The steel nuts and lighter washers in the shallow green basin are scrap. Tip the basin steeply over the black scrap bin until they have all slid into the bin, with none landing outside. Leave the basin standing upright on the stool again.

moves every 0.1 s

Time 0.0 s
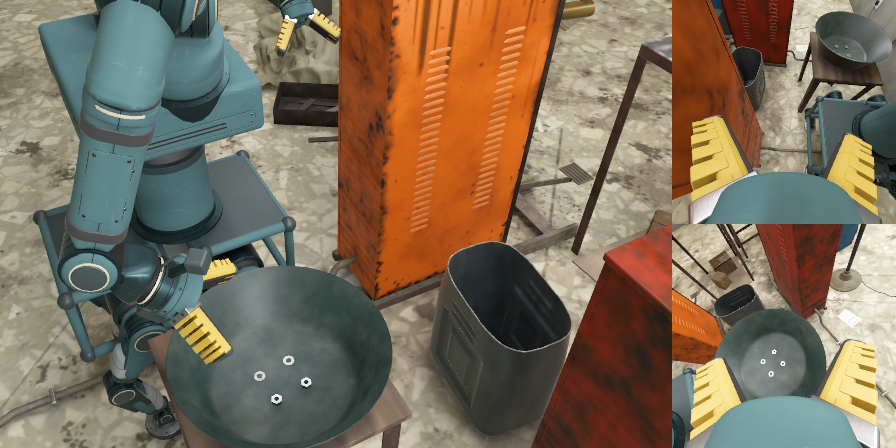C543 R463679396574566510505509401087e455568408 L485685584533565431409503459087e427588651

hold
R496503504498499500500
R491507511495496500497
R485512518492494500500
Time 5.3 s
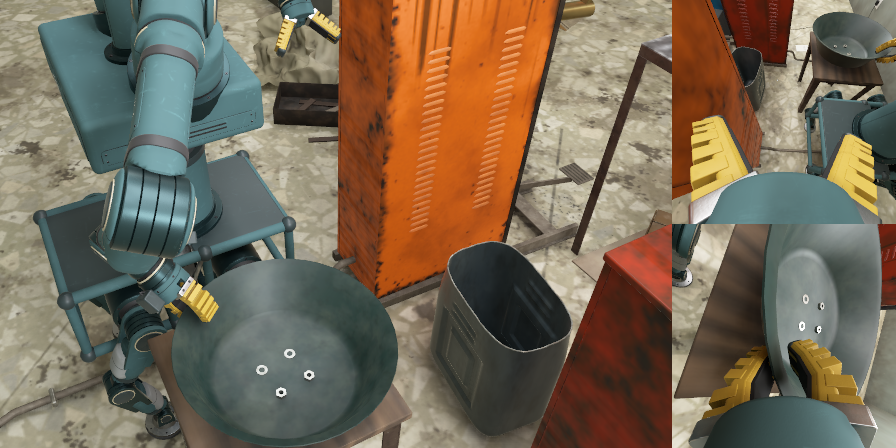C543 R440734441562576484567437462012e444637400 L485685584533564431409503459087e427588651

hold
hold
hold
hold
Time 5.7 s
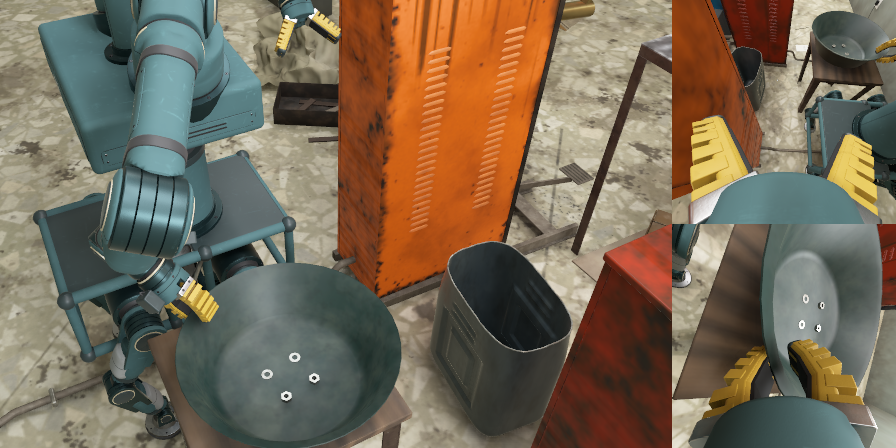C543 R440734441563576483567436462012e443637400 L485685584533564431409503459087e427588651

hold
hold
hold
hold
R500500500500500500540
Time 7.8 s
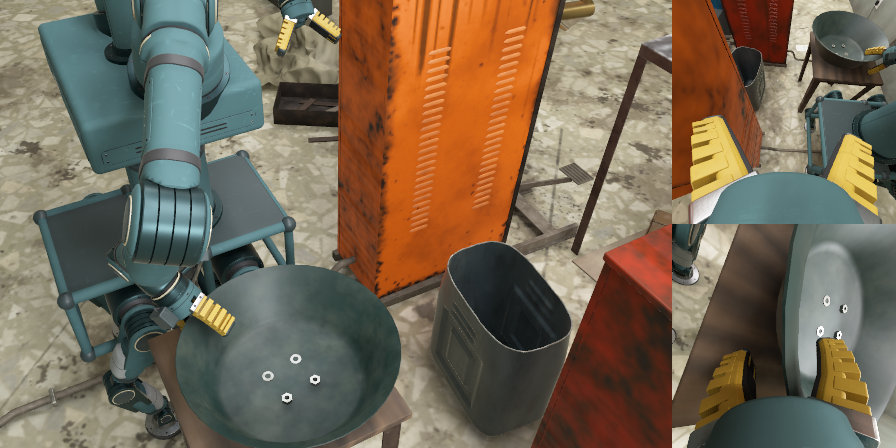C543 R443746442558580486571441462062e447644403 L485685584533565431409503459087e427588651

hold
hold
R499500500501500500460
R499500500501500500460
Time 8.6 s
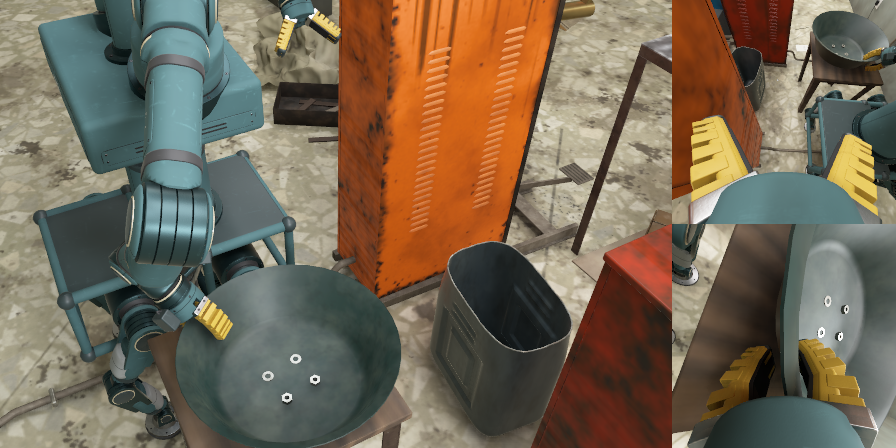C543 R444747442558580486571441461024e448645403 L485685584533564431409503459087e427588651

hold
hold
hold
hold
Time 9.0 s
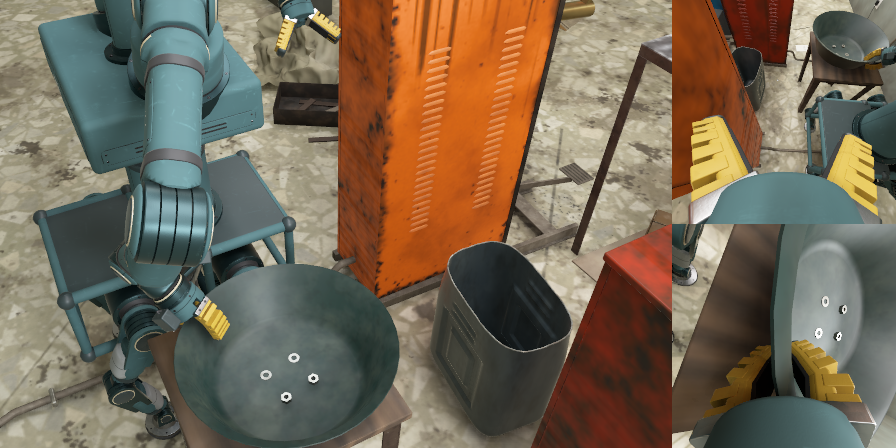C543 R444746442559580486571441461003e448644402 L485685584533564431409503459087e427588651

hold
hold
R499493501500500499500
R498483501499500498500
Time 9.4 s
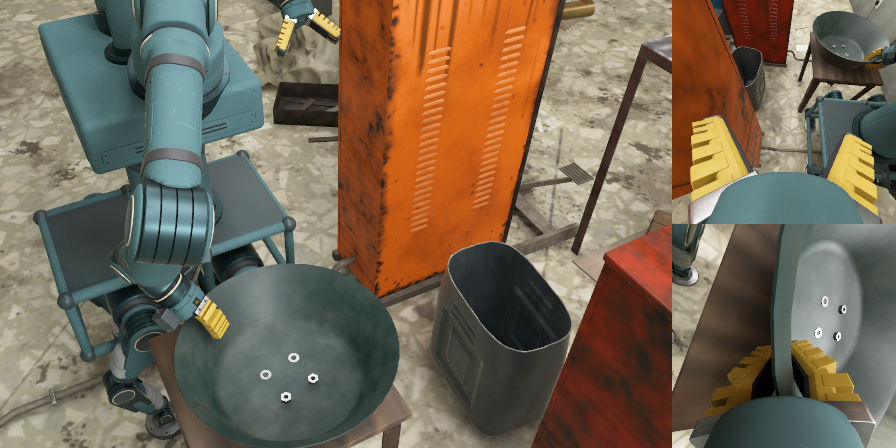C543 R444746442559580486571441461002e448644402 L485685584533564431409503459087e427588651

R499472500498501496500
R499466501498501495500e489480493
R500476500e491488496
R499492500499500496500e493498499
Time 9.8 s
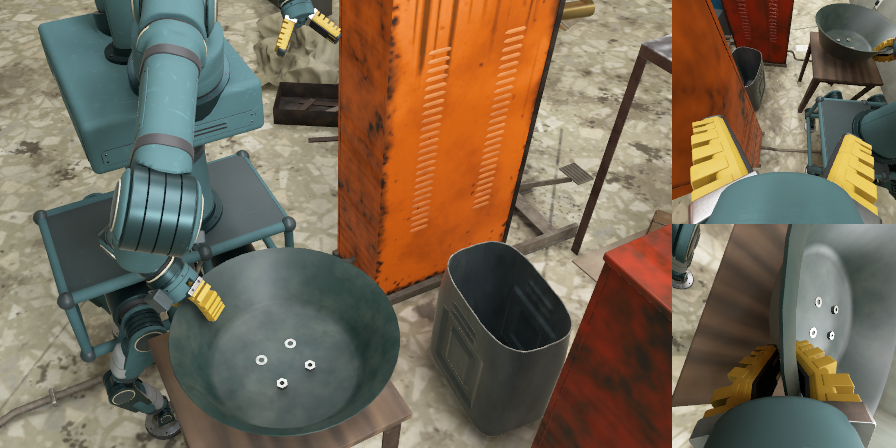C543 R443734442561577484568438462003e446636400 L484685584533564431409503459087e427588651

Re496503501
R500499500
R502499500
R511498500499496498500
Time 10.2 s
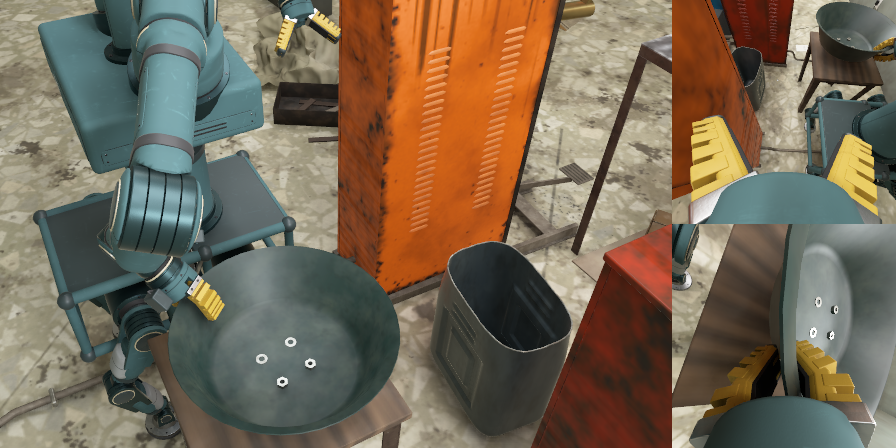C543 R443734442562577484568437461002e446637400 L485685584533565431409503459087e427588651

R521497501499491497500
R533496502499486497500
R542496503500483497500
R544497505500483497500
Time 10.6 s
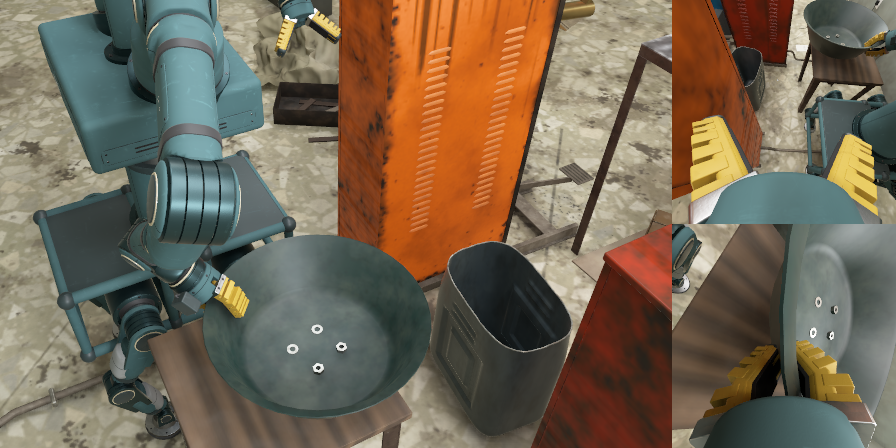C543 R456733443565576497573436475003e459632401 L485685584533565431409503459087e427588651

R545497506500482496500e539485507
R544499508500482496500e537486509
R545500511500482497500e537487512
R545502514500482497500e537488514
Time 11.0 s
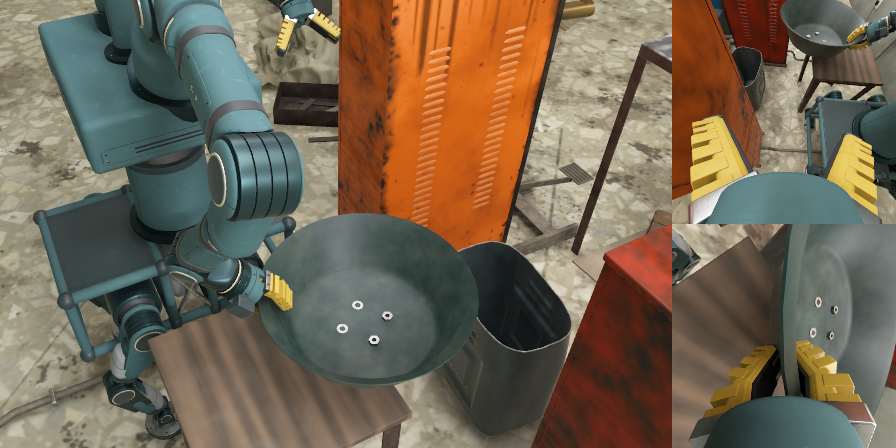C543 R476733446565574515576435495003e477626405 L485685584533565431409503459087e427588651

R544503516500482497500e536490516
R544505520500482497500e534493518
R543506523500482498500e534494521
R542508527501482499500e534496524
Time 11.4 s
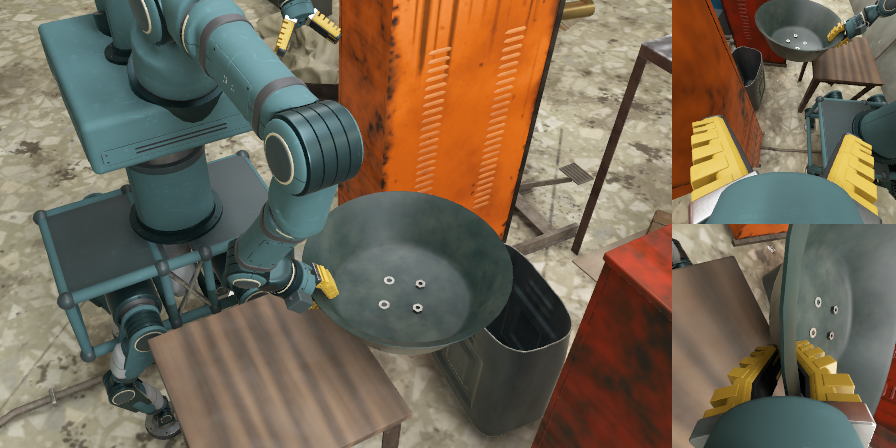C543 R495735455558574533574435516003e493622414 L485685584533565431409503459087e427588651

R540509531503483500500e530499524
R536509534506484502500e526500523
R531507535508485504500e522502522
R526504535509488506500e519500520
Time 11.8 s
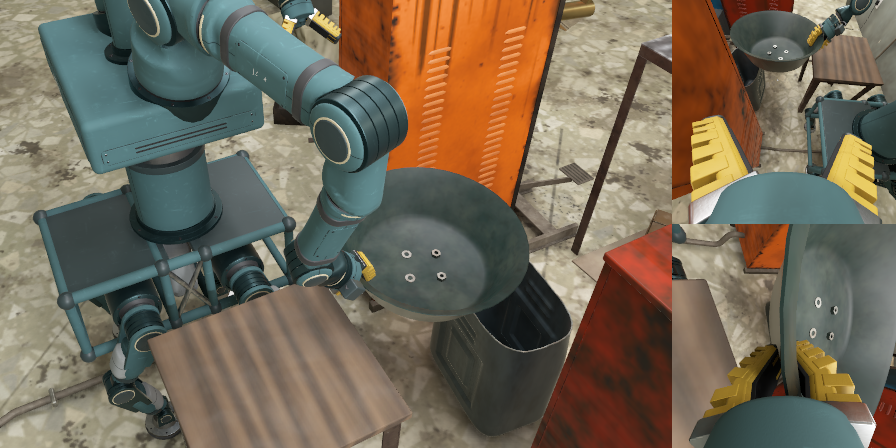C543 R511739469543574552572437530003e506622425 L485685584533565431409503459087e427588651

R521501532509490507500
R514499525508493506500
R509498519507495506500
R505497513506497504500
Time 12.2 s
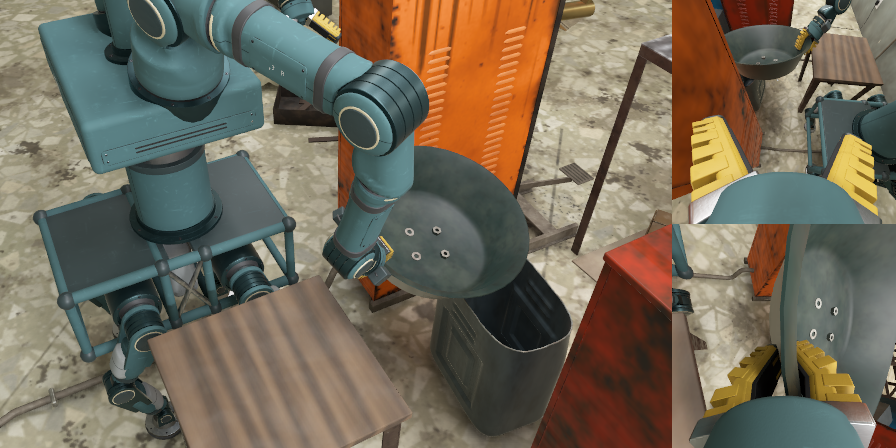C543 R518740481527572564576443532003e513622433 L485685584533565431409503459087e427588651

R504497509504498502500
R502498505503499500500
R501499501503499499500
hold
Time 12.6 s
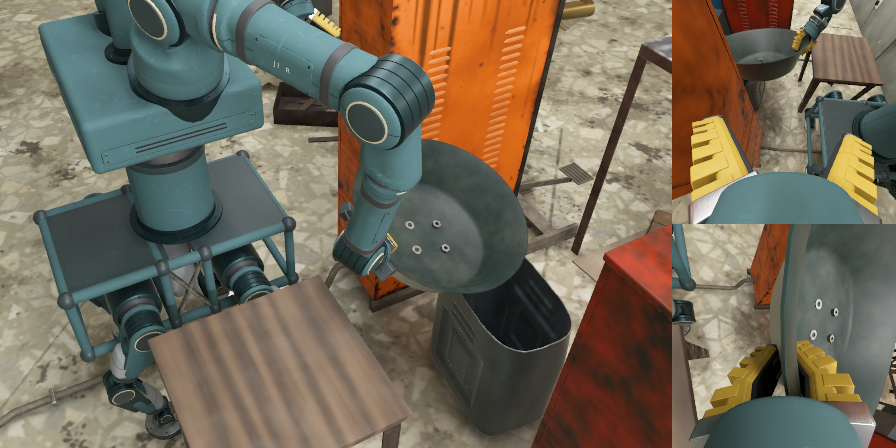C543 R519739483523570567577444532003e514622435 L485685584533565431409503459087e427588651

R500499500502500499500
hold
hold
R503498508504502501500
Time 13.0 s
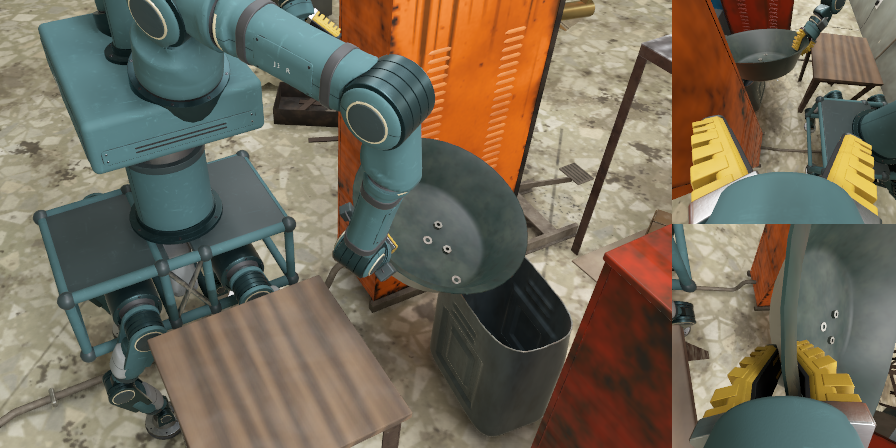C543 R519739483523570568577445531003e514622435 L485685584533564431409503459087e427588651

R507497518506504505500
R512496527509505508500
R515495530511506509500
R516494529512505509500
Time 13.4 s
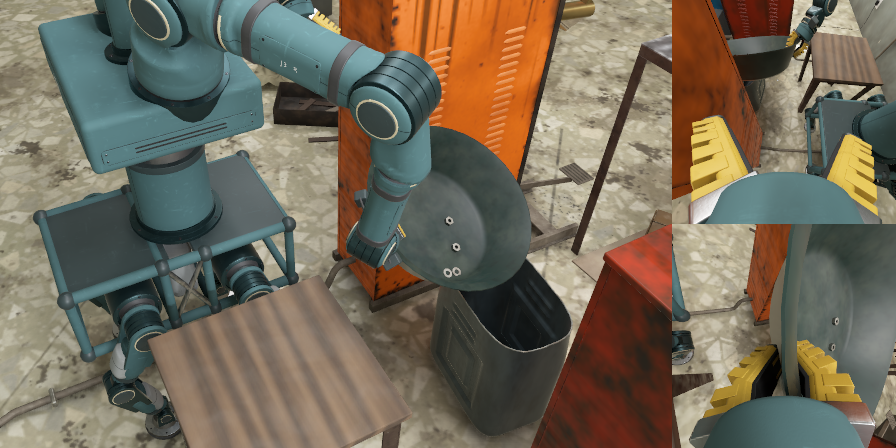C543 R524738494520565574586452519003e518623441 L485685584533565431409503459087e427588651

R516495524512504509500
R517495521514503509500
R517496518514502509500
R516496514515501508500
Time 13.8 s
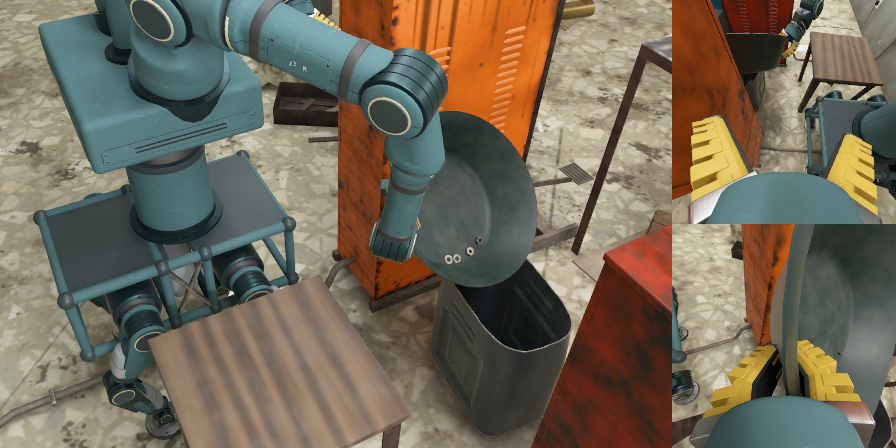C543 R530736502514555583592462509003e521627448 L485685584533565431409503459087e427588651

R516495512515501508500
R515495508515502507500
R516494506516502507500
R516493502516503507500
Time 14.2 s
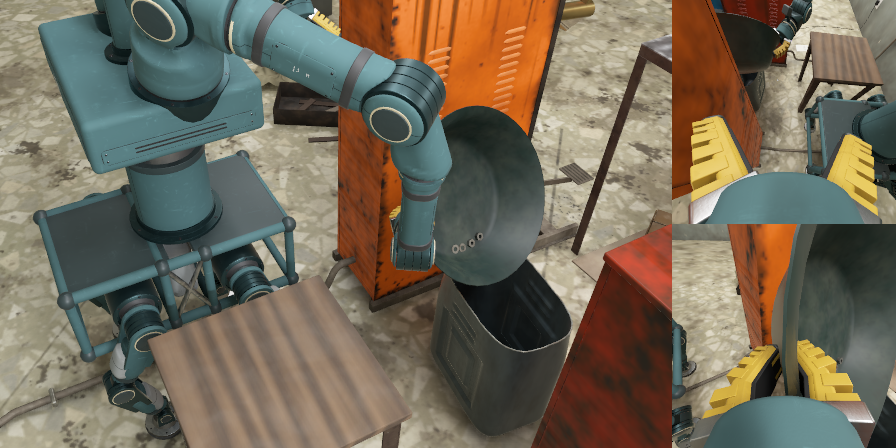C543 R538734507509535593597477499004e521634452 L485685584533565431409503459087e427588651

R516491499515504508500
R516489494515505508500
R516487490514505507500
R516486487514506507500
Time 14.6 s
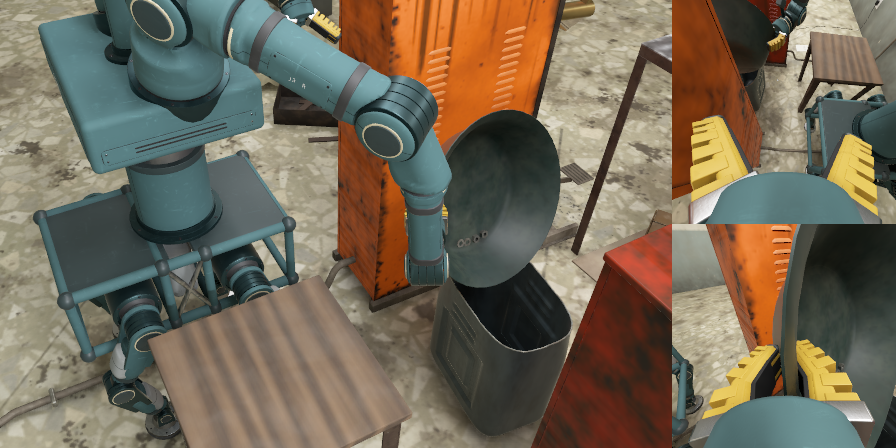C543 R545730505512516598599492489004e519640451 L485685584533565431409503459087e427588651

R516486486515506507500
R515487484515505507500
R514488482516505507500
R514489481516505507500
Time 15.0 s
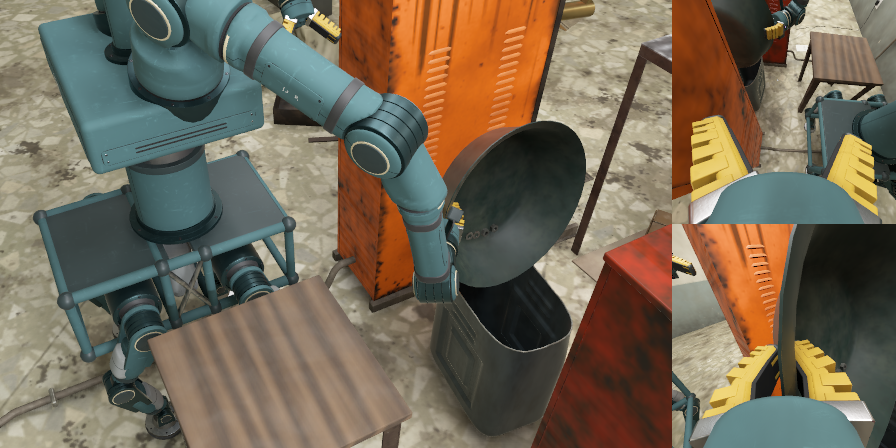C543 R551725499518499598598506482003e515646448 L485685584533565431409503459087e427588651

R514491480515505506500
R514493478515505506500
R512494478516505506500
R510496480514504505500
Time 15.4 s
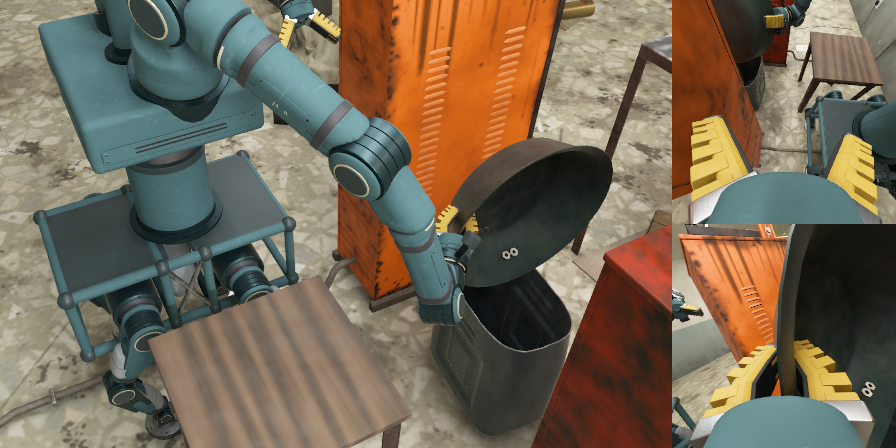C543 R557721489527478594595524478003e510655447 L485685584533565431409503459087e427588651

R509498483512503504500
R507499487510503502500
R504499491507502501500
R502499495504501500500
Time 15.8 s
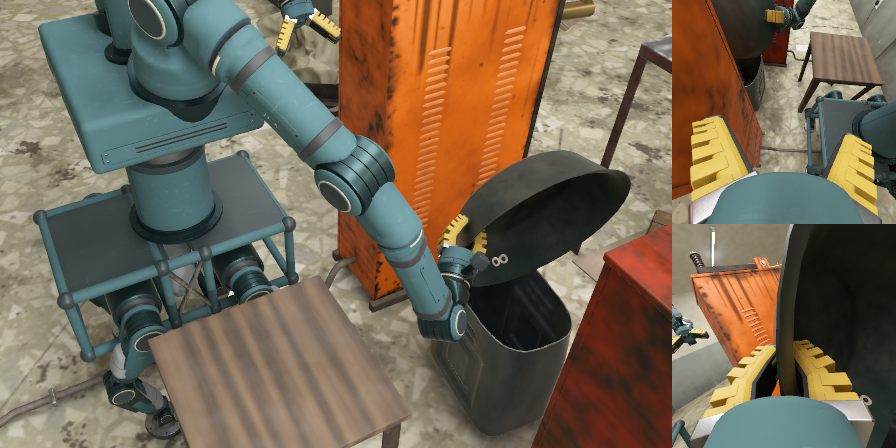C543 R560721483532467589592532479003e505663448 L485685584533565431409503459087e427588651

hold
R500499500
hold
hold
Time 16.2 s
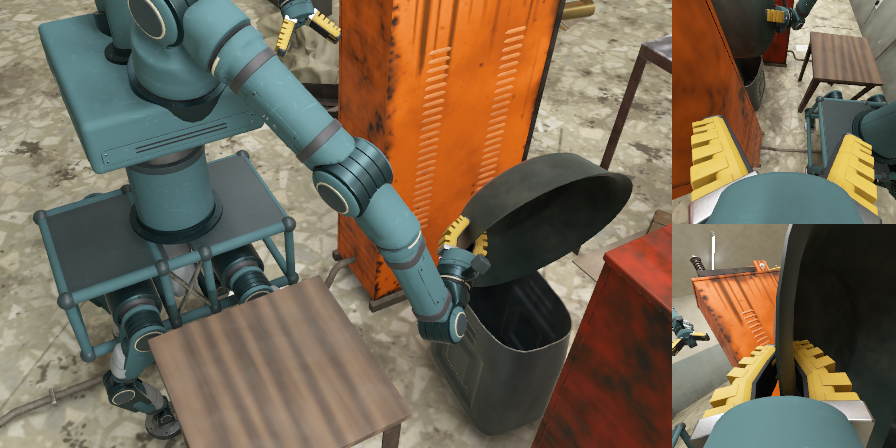C543 R560721482532467589592533479003e504663449 L485685584533565431409503459087e427588651

hold
hold
hold
hold
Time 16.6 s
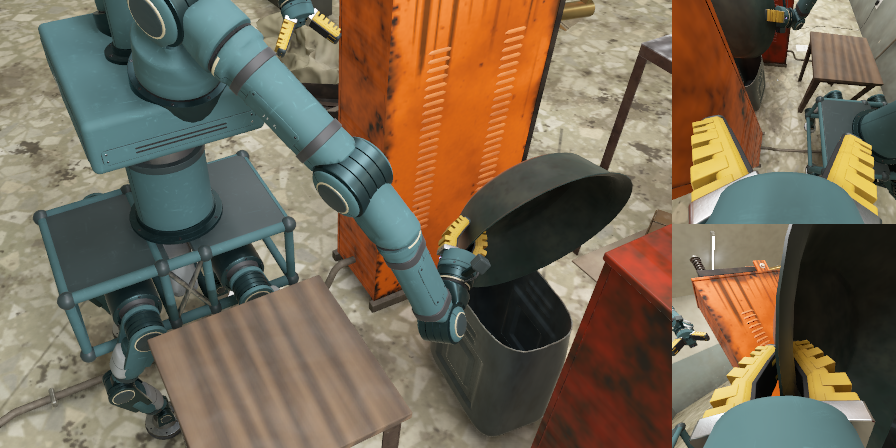C543 R560721482532467589592533479003e504663449 L485685584533565431409503459087e427588651

hold
hold
hold
R497499506497499497500
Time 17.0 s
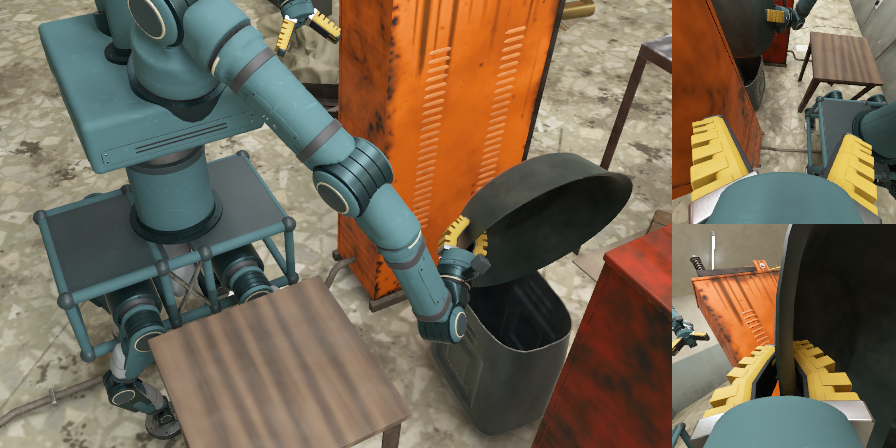C543 R560721482532467589592533479003e504663449 L485685584533565431409503459087e427588651

R493499513493498495500
R490500520489497493500
R488502525485496492500
R487503525484495491500
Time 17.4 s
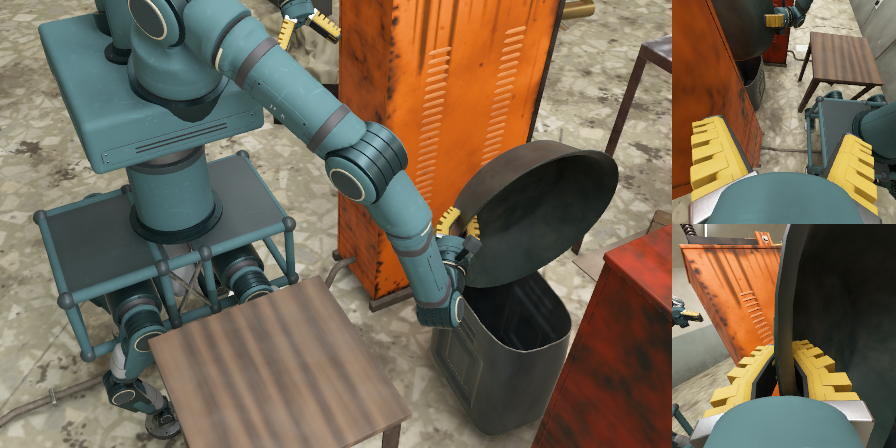C543 R556722490527481594595522477003e510653446 L485685584533564431409503459087e427588651

R485506523485494490500e515477506
R484509522485494490500
R484510521485495490500
R485511519486495489500
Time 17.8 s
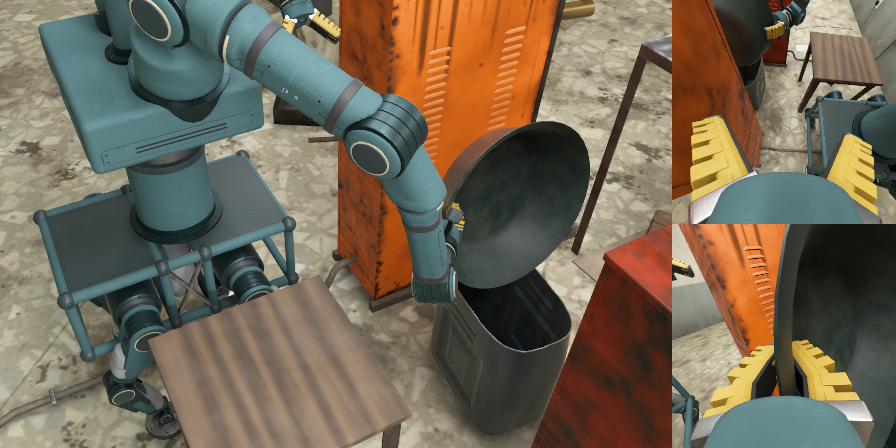C543 R550725500518502598598504481003e516644449 L485685584533564431409503459087e427588651

R484513517486494489500
R483514514486494490500
R483513512486494489500
R483511507487494489500
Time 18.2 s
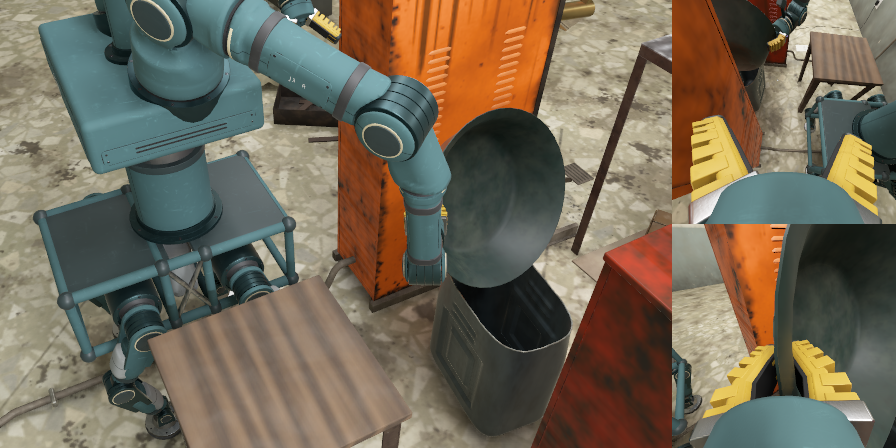C543 R543731506512522597599487491003e520638451 L485685584533564431409503459087e427588651

R481509503486494489500
R481507497486495489500
R480506493486495489500
R480505487486495489500
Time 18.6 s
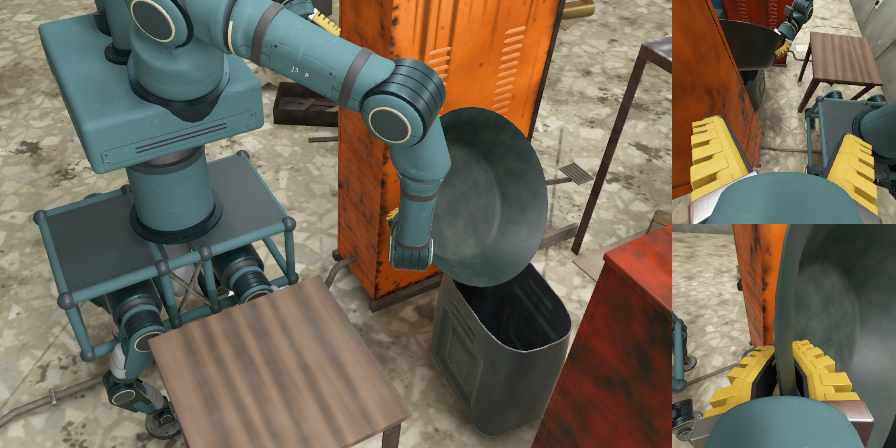C543 R534735506509542590596471504003e521631450 L485685584533564431409503459087e427588651

R480504482486495489500e500483492
R479504476487495488500e497485488
R479504472488494487500e493488482
R481504468489493487500e489492477
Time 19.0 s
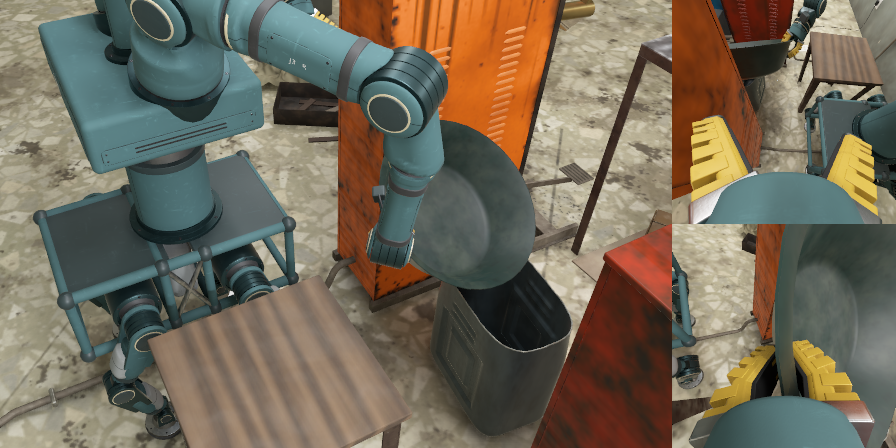C543 R526737498510557581590460517003e520625445 L485685584533564431409503459087e427588651

R483504466490493486500
R485504466491496486500
R486504468492499487500
R488502472492503489500
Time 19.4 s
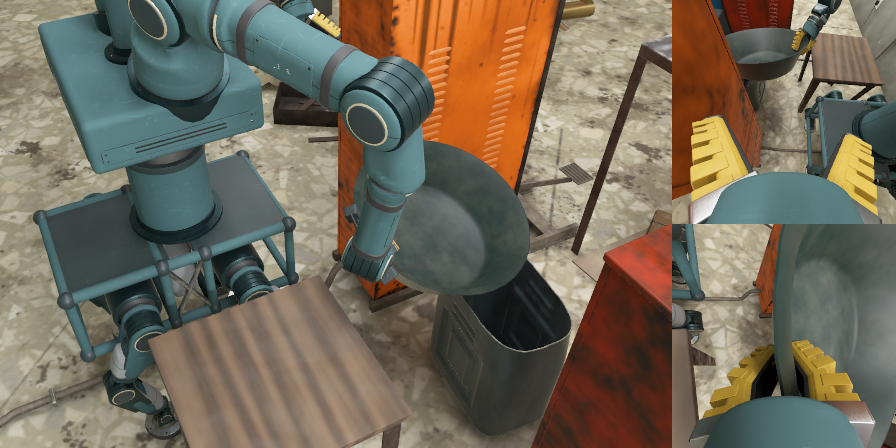C543 R518740482518569570579447532002e513623434 L485685584533564431409503459087e427588651

R488500475493505490500
R486499475494507491500
R484497474495508492500
R478495470494510492500
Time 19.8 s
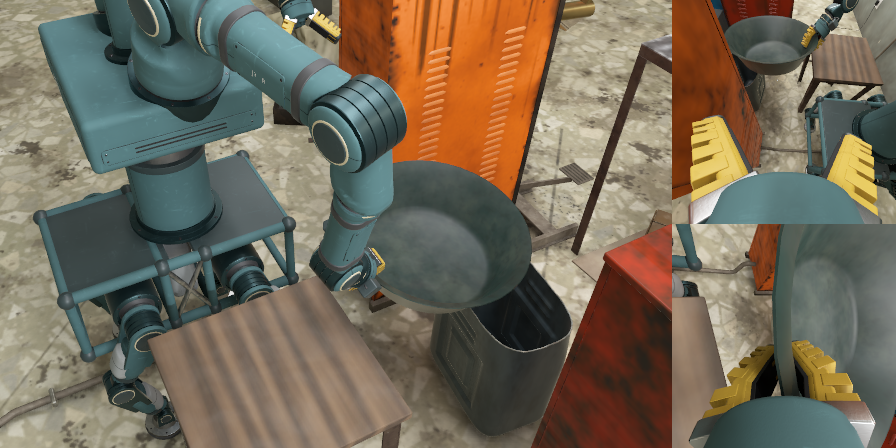C543 R512739470533573560576442530002e503622422 L485685584533564431409503459087e427588651

R472492468494512493500
R464490466496515495500
R460489467498517496500
R457490471499518497500
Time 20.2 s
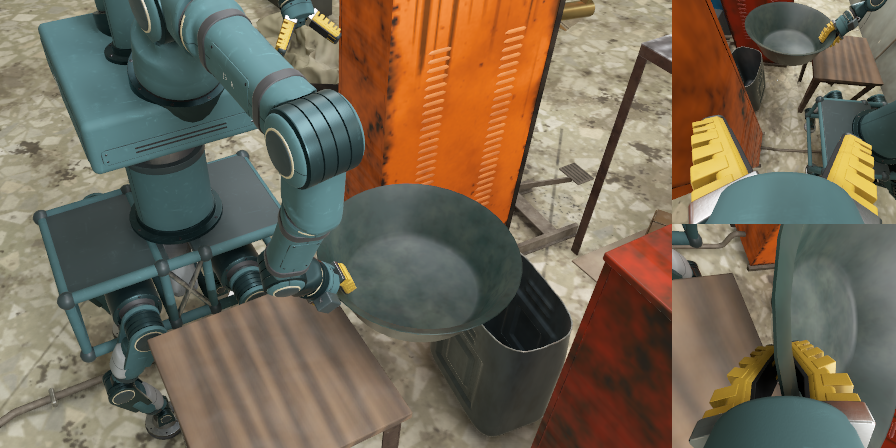C543 R498736456550575545577438518002e490619411 L485685584533564431409503459087e427588651

R454491474500518499500
R454494479501517499500
R452496481501518499500
R453497485501518499500
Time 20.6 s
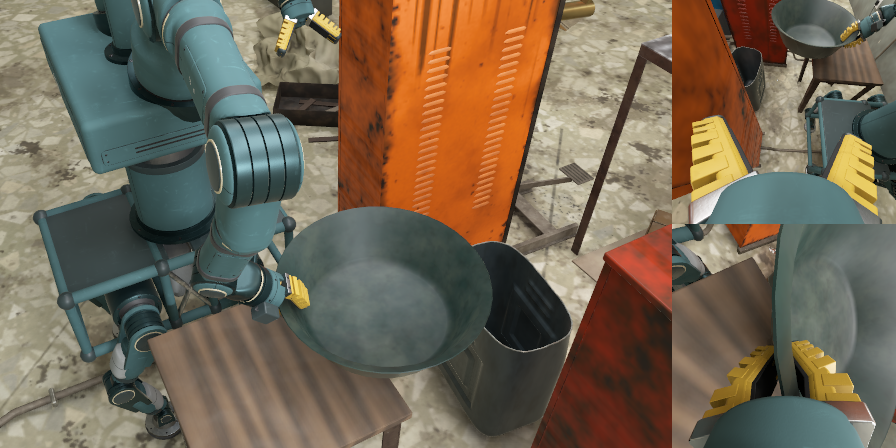C543 R478733446560575529579439496002e473621403 L485685584533564431409503459087e427588651

R454498487500518499500e454511487
R452501489500519499500e450514489
R453502492500518499500e451515493
R453504494499519500500e451516496
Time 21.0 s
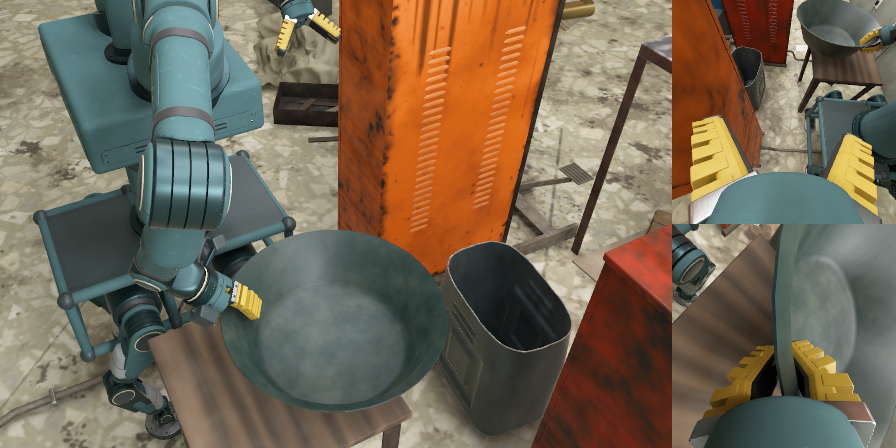C543 R457733441565575511575439474002e453626398 L485685584533564431409503459087e427588651

R457507495498518500500e464520500
R465514497498513500500e480526504
R474520498498508501500e487527506
R485522499e497527508
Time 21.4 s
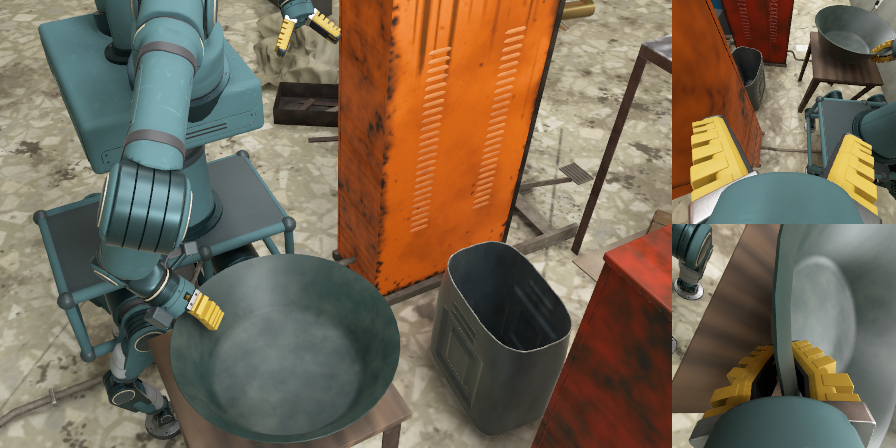C543 R442739440564577496569440460002e442636399 L485685584533565431409503459087e427588651

R495519500499501499500e508524508
R500514500
R500510500
R500505500499500500500
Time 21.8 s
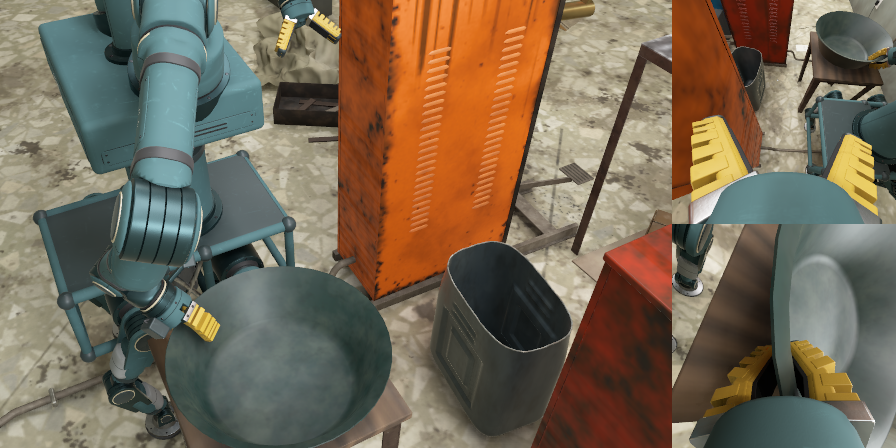C543 R440746440565576495568439459002e444643402 L485685584533565431409503459087e427588651

hold
hold
hold
R501501500499500501540
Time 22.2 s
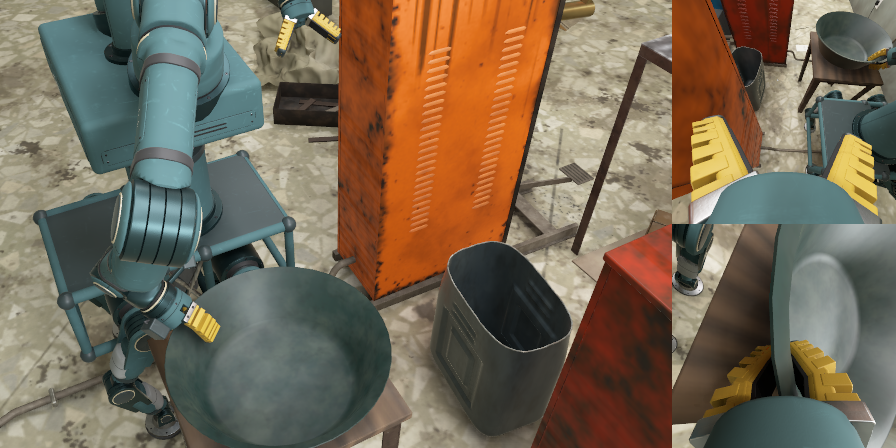C543 R440746440564576495568439459002e444643402 L485685584533564431409503459087e427588651

R501501500499500501540
R500500500499500500540
R500500500499500499540
R500501500499500500540
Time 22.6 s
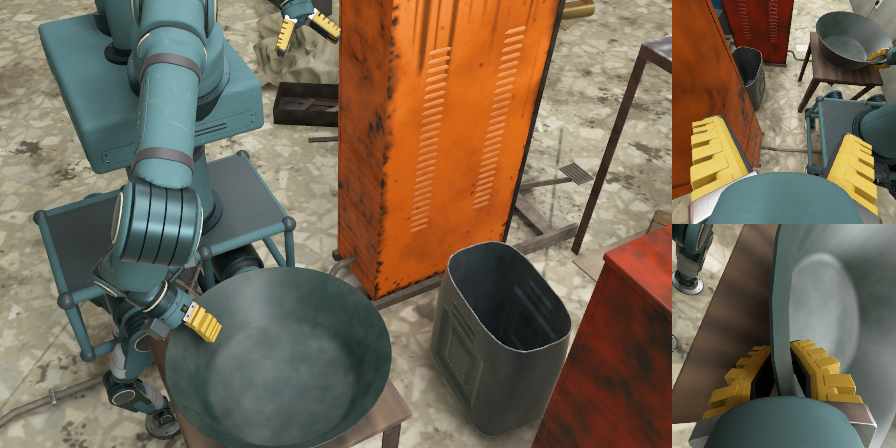C543 R440746440564577494569440460009e444643402 L485685584533564431409503459087e427588651

R500500500499500500540
hold
R500500500
R499499501
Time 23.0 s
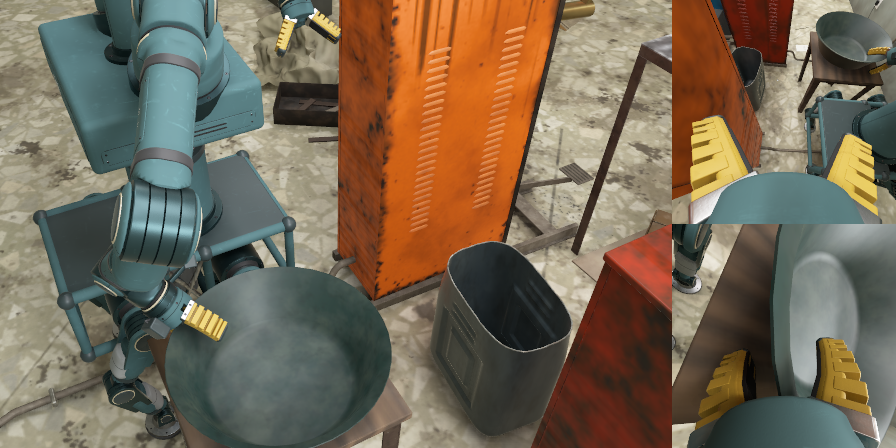C543 R440746440564576493569439460062e444644402 L485685584533564431409503459087e427588651

R496492502
R491483504
R486475507
R482469509
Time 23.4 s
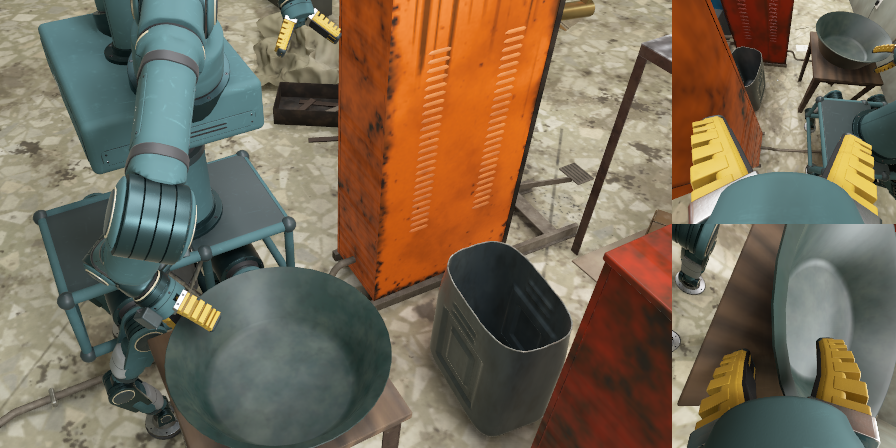C543 R437739442564577493569439460062e442640401 L485685584533564431409503459087e427588651

R479467510e492487496
R478469510e500494498
R479474510e499498499
R481480510
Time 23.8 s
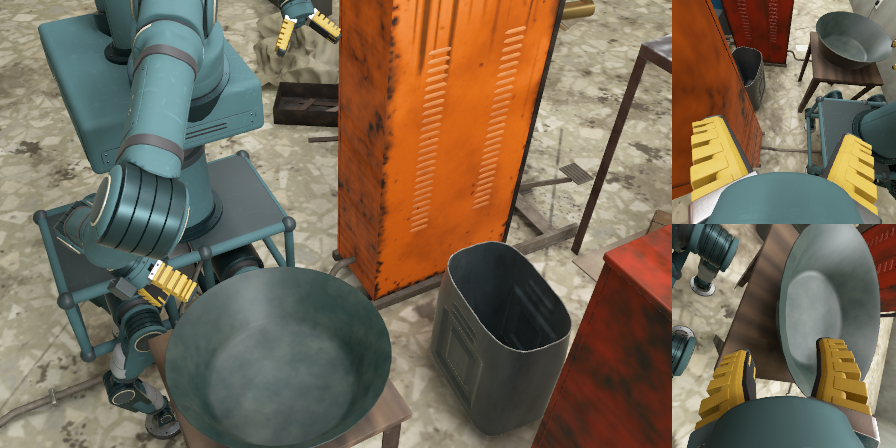C543 R428726446564577493569439460062e441636399 L485685584533564431409503459087e427588651

R483486508
R487491506
R494496503
hold
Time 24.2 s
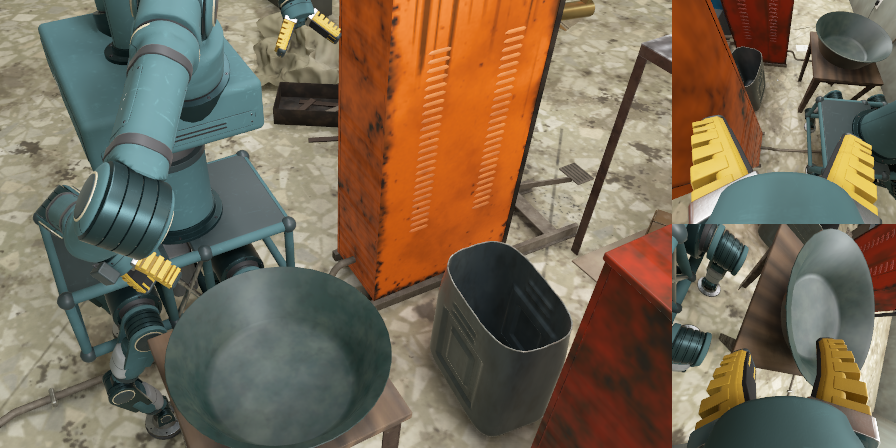C543 R422722449564577493569439460062e436636399 L485685584533564431409503459087e427588651

hold
hold
hold
hold
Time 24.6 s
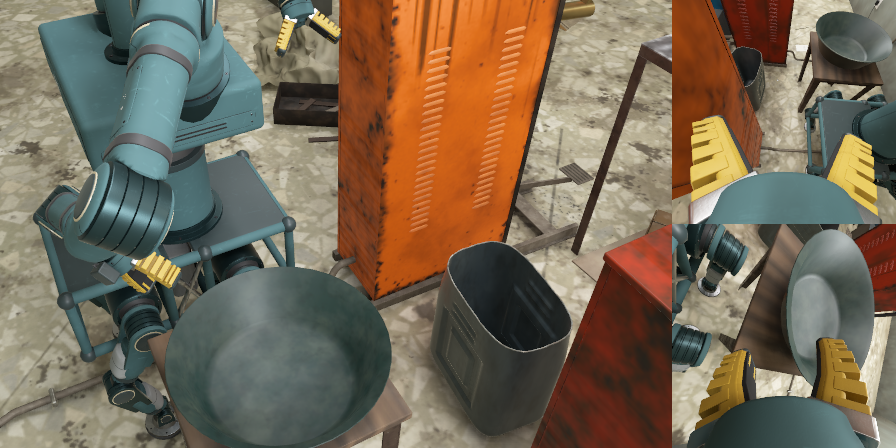C543 R422722449564576493569439460062e436636399 L485685584533564431409503459087e427588651

hold
hold
hold
hold
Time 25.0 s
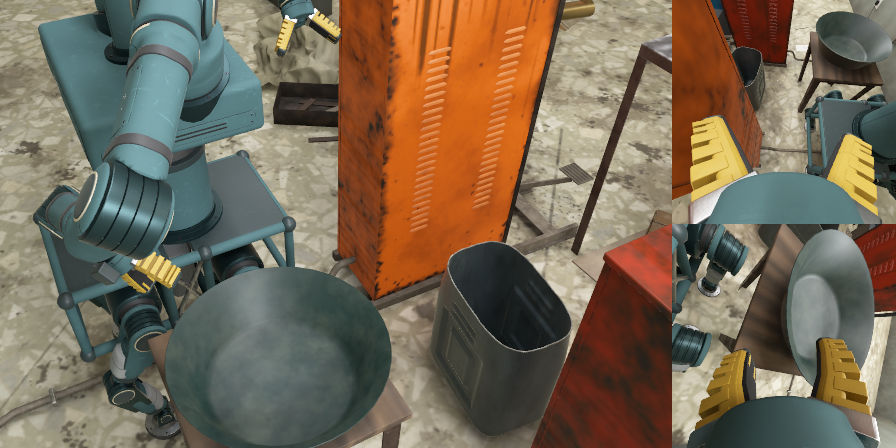C543 R422722449564576493569439460062e436636399 L485685584533565431409503459087e427588651

done
